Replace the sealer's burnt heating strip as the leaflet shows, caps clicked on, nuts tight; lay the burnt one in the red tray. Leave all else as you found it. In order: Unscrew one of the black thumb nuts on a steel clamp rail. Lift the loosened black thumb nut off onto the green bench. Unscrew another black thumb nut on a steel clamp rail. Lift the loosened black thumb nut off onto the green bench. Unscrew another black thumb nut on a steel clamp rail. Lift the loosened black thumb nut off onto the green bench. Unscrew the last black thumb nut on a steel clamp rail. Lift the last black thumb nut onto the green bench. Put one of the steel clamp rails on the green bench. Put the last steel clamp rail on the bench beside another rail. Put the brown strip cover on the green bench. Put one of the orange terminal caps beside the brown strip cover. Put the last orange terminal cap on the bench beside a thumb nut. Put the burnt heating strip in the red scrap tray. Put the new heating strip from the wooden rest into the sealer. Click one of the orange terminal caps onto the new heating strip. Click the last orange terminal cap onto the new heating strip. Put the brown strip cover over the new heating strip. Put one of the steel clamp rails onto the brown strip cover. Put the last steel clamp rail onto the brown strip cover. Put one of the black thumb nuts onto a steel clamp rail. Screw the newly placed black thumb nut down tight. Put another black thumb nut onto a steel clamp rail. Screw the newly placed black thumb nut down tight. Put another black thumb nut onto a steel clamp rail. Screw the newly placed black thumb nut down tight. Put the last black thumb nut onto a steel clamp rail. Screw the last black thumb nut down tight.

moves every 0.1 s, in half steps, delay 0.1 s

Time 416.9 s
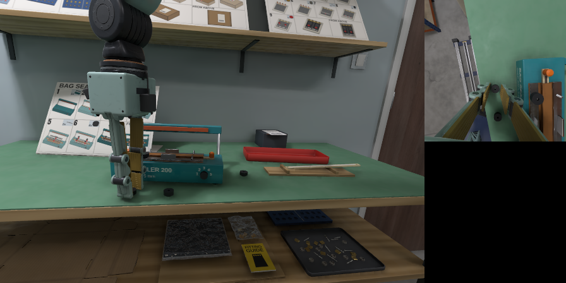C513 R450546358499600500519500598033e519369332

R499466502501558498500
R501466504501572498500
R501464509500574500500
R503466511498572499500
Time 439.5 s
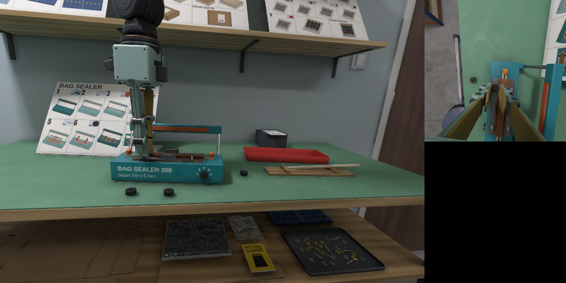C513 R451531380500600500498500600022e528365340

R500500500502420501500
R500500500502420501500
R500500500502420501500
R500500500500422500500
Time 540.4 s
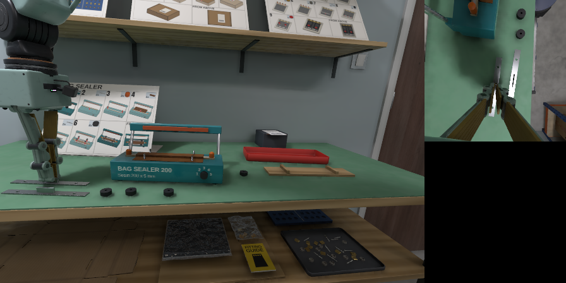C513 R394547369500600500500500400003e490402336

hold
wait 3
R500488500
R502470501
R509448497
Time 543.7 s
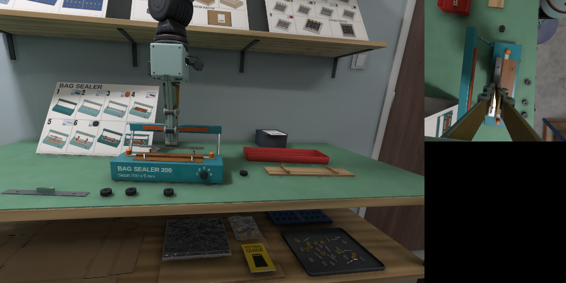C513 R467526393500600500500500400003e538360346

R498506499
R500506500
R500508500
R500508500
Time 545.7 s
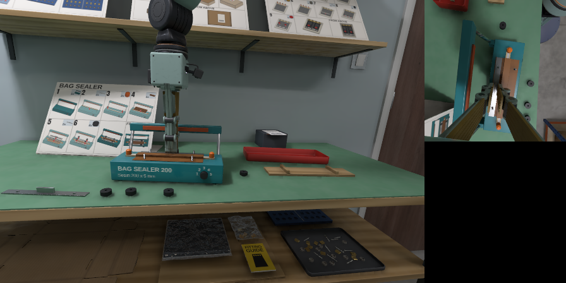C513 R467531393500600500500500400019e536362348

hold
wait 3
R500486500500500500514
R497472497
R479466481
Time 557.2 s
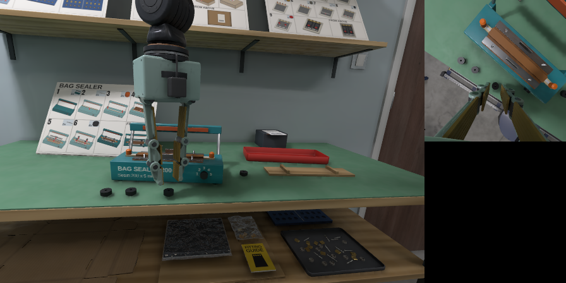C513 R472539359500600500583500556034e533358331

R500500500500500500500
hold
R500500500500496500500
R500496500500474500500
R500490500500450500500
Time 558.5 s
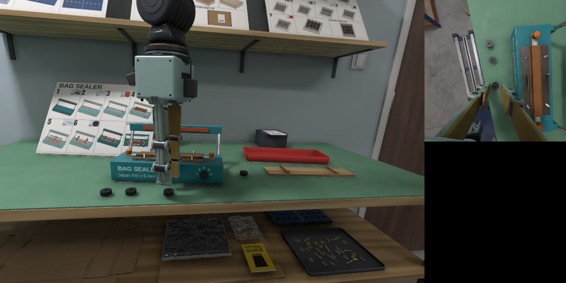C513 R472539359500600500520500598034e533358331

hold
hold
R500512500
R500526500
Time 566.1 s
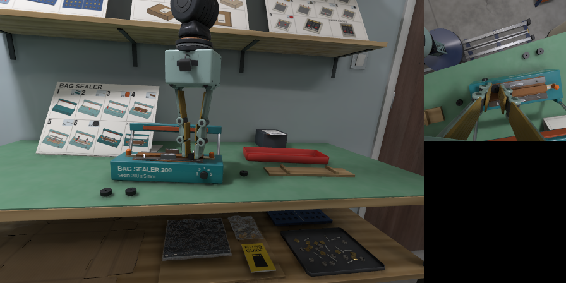C513 R483531380500600500407500537022e545354340

R500500500500580500500
R500500500500578500500
R500500500500578500500
R500500500500580500500
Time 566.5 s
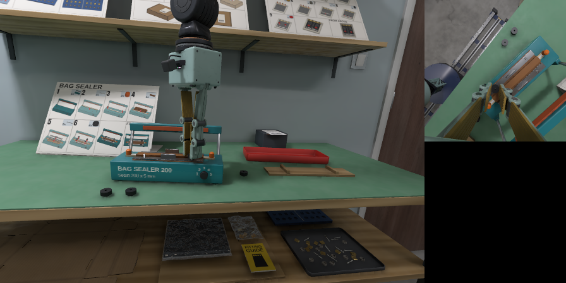C513 R483531380500600500444500583022e545354340

R500500500498580499500
R500500500500580500500
R500500500500580500500
R500502500500580500500
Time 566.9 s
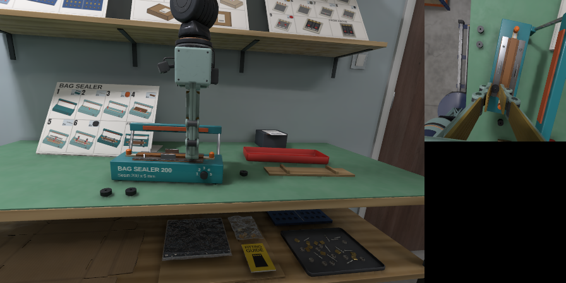C513 R483531380500600500501500600022e545354340

R500502500500578500500
R500502500500578500500
R500502500500580500500
R500502500500580500500
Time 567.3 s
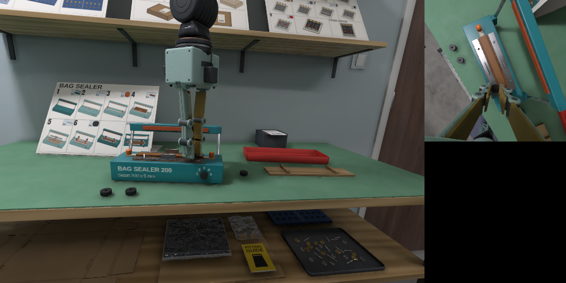C513 R483531380500600500558500582022e545354340

R500502500499580502500
R500502500499580502500
R500502500500578500500
R500502500498578499500
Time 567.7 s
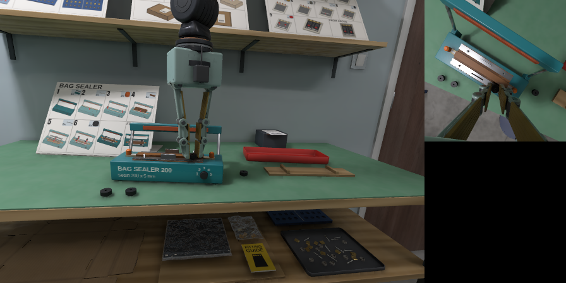C513 R484531380500600500594500534022e545354340

R500502500498580499500
R500502500500580500500
R500502500500580500500
R500502500500580500500
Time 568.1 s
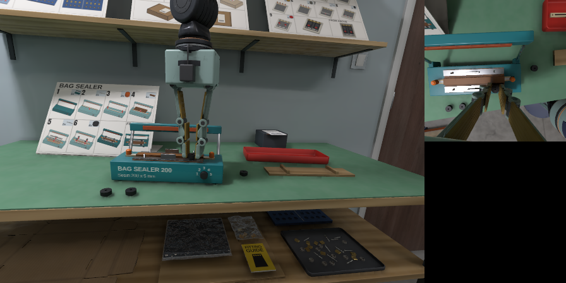C513 R483531380500600500597500475022e545354340

R500502500500580500500
R500502500500580500500
R500502500500578500500
R500502500500578500500
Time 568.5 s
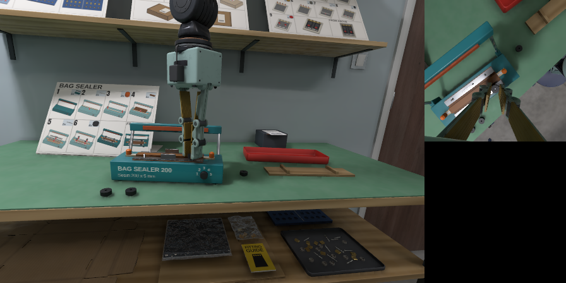C513 R484531380500600500565500424022e545354340

R500502500500580500500
R500502500499580502500
R500502500499558502500
R500502500500526500500
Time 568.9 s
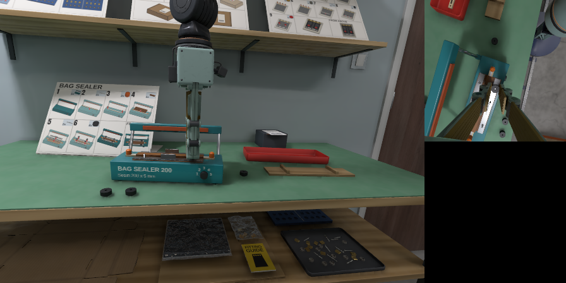C513 R484531380500600500511500401022e545354340

hold
hold
R500502500500500500510
R500502500500502500508
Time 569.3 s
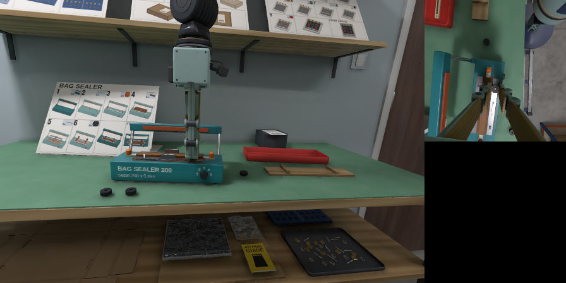C513 R484531380500600500499500400022e545354340

hold
hold
hold
R500500500500478500500
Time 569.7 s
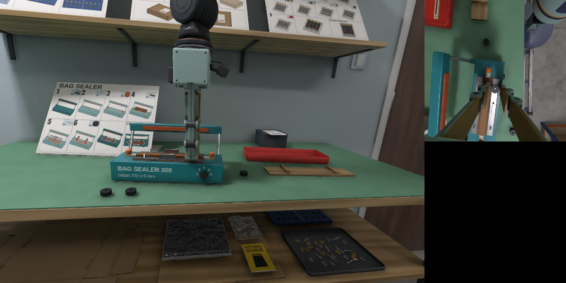C513 R484531380500600500498500400031e545354340

R500500500500446500500
R500500500500426500500
R500500500500420500500
R500500500500420500500
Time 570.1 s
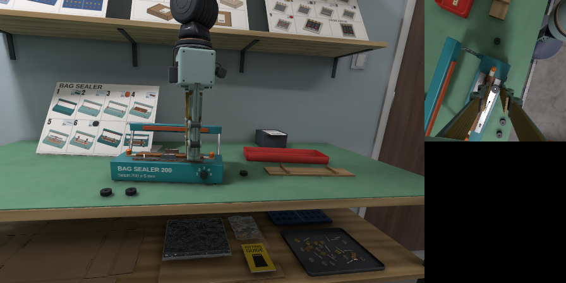C513 R484531380500600500532500405031e545354340

R500500500500420500500
R500498500500420500500
R500500500500420500500
R500500500500422500500
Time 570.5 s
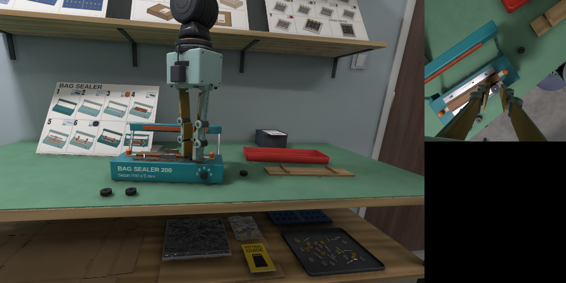C513 R484531380500600500580500440031e545354340

R500500500500422500500
R500500500500420500500
R500500500500420500500
R500500500500420500500
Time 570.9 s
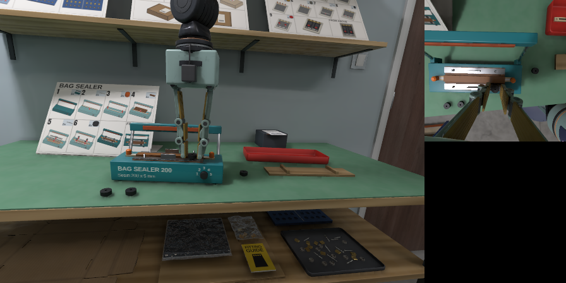C513 R484531380500600500600500496031e545354340

R500500500500422500500
R500500500500422500500
R500500500500420500500
R500500500500420500500
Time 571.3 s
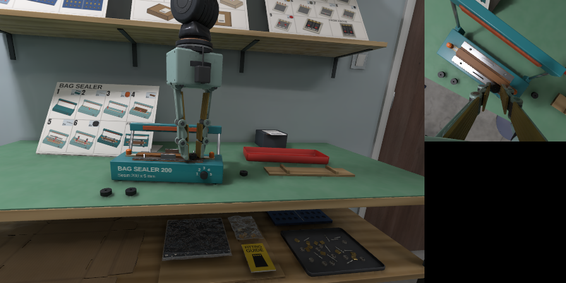C513 R483531380500600500584500554031e545354340

R499500502500422500500
R500500500500422500500
R500500500500420500500
R500500500500420500500
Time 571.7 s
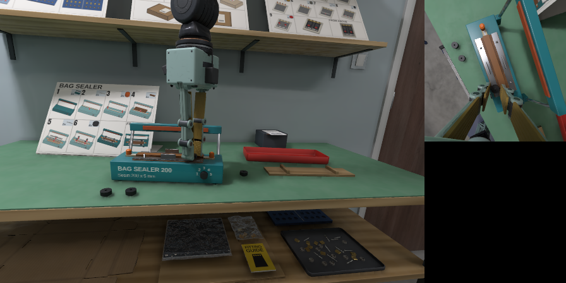C513 R484531380500600500539500592031e545354340

R500500500500420500500
R500500500502420501500
R500500500502422501500
R500500500500422500500
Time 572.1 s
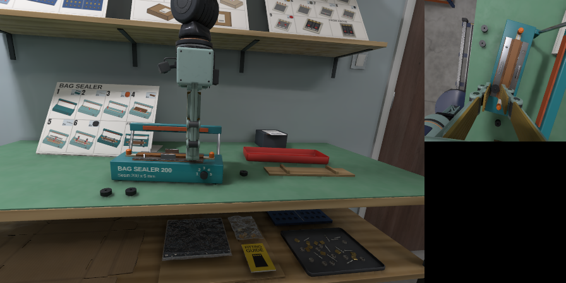C513 R483531380500600500479500598031e545354340

R500500500500420500500
R500500500500420500500
R500498500500422500500
R500500500500422500500
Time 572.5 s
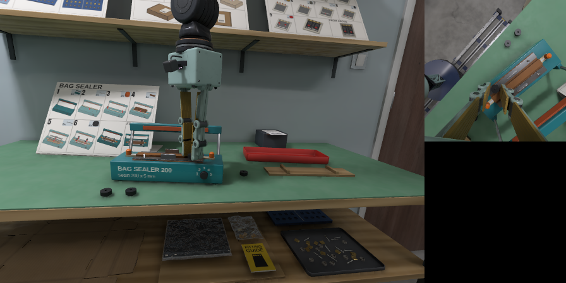C513 R484531380500600500428500569031e545354340

R500500500500420500500
R500500500500420500500
R500500500500436500500
R500500500500468500500
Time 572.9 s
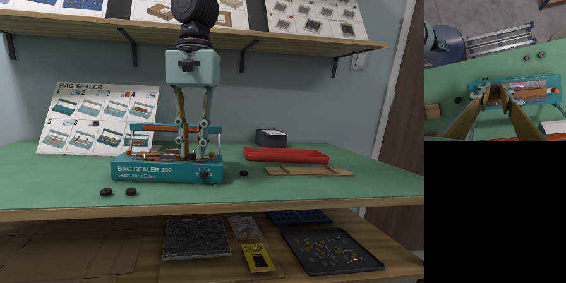C513 R483531380500600500401500516031e545354340

hold
hold
R500500500500500500487
hold
hold
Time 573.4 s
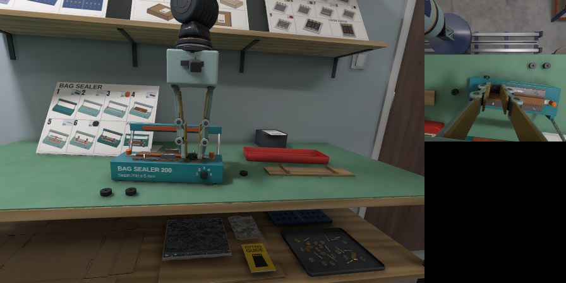C513 R483531380500600500400500501031e545354340

hold
hold
hold
R500500500500504500493
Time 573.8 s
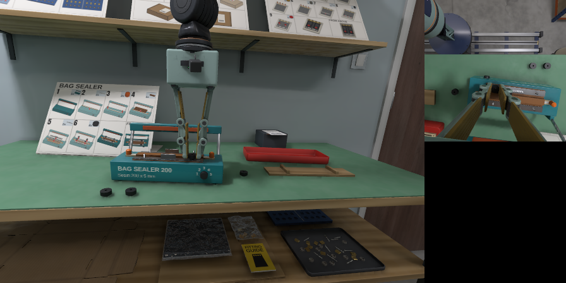C513 R483531380500600500400500501023e545354340

R500500500500532500504
R500500500500562500500
R500500500500576500500
R500500500500580500500
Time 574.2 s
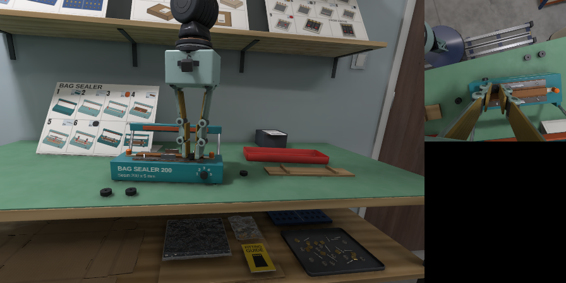C513 R483531380500600500405500532022e545354340

R500500500500580500500
R500500500500580500500
R500500500500580500500
R500500500500578500500
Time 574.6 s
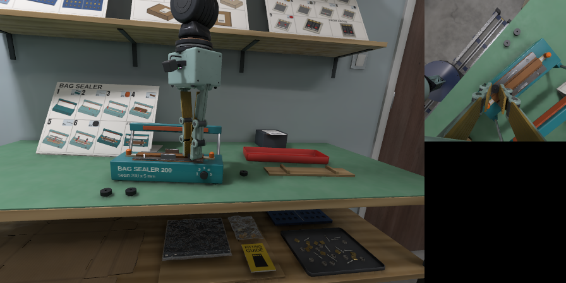C513 R483531380500600500440500580022e545354340

R500500500500578500500
R500500500500580500500
R500500500500580500500
R500500500500580500500
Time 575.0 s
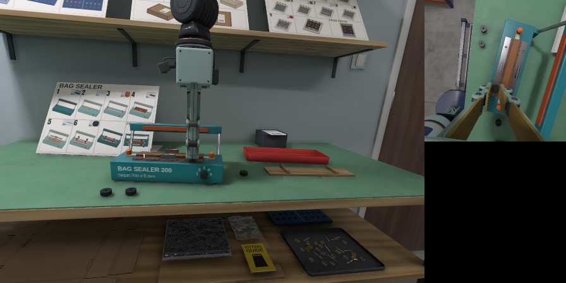C513 R483531380500600500496500600022e545354340

R500500500500580500500
R500500500500578500500
R500500500500578500500
R500500500500580500500
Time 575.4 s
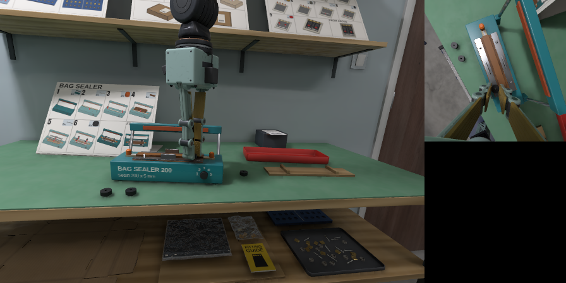C513 R483531380500600500553500585022e545354340

R500500500500580500500
R500500500500580500500
R500500500500580500500
R500500500500580500500
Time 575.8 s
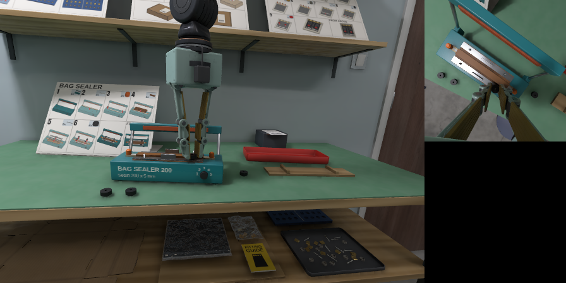C513 R483531380500600500592500539022e545354340

R500500500499578502500
R500500500499578502500
R500500500500580500500
R500500500500580500500
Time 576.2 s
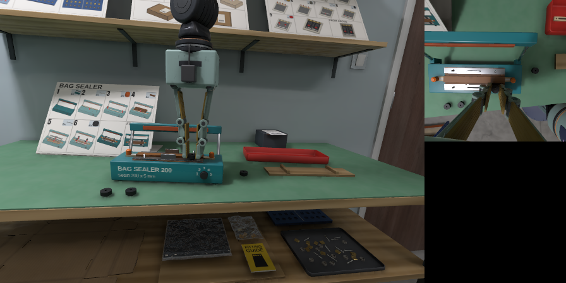C513 R484531380500600500598500480022e545354340

R500500500500580500500
R500500500500580500500
R500500500500578500500
R500500500499578502500
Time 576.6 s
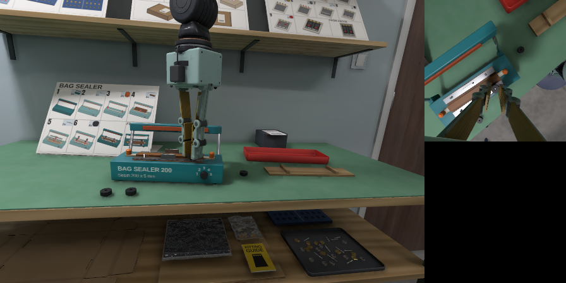C513 R484531380500600500569500428022e545354340

R500500500499580502500
R500500500500580500500
R500500500500578500500
R500500500500554500500
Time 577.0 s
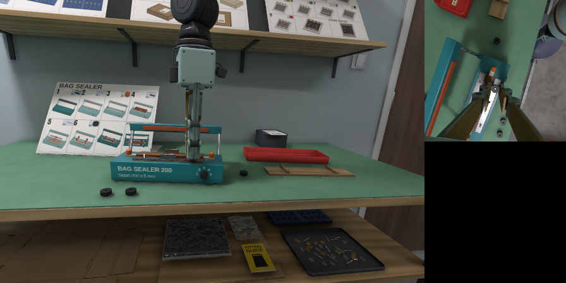C513 R484531380500600500516500401022e545354340

R500500500500524500500
hold
hold
R500500500500500500510
R500500500500500500508
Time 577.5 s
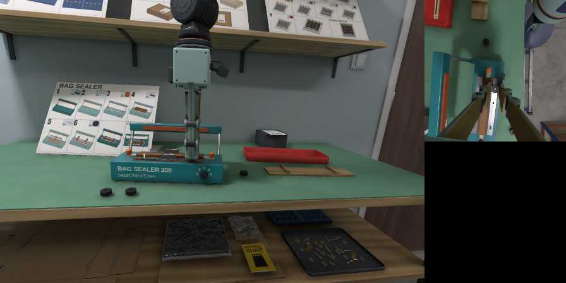C513 R484531380500600500498500400022e545354340

hold
hold
R500500500500498500500
R500500500500476500500
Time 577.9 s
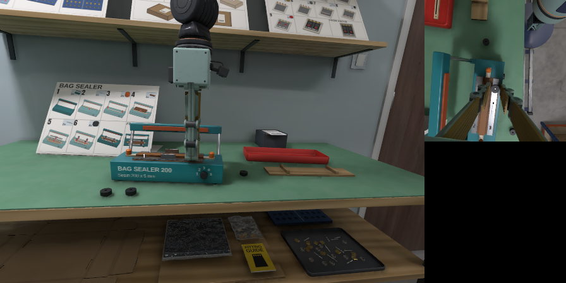C513 R484531380500600500498500400031e545354340

R500500500500444500500
R500500500500424500500
R500500500500420500500
R500500500500420500500
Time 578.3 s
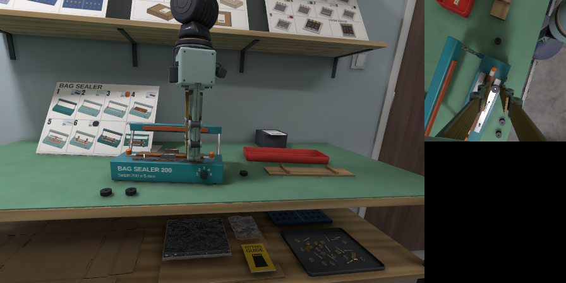C513 R484531380500600500533500406031e545354340

R500500500500420500500
R500500500500420500500
R500500500500420500500
R500500500500420500500
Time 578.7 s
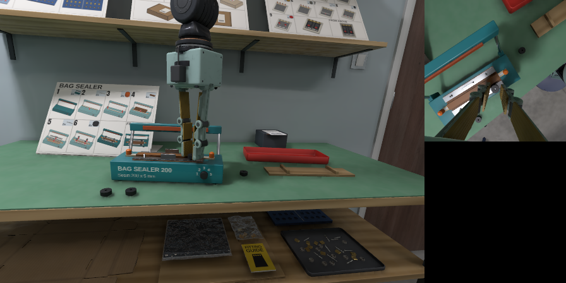C513 R484531380500600500581500441031e545354340

R500500500500422500500
R500500500500422500500
R500500500500420500500
R500500500500420500500
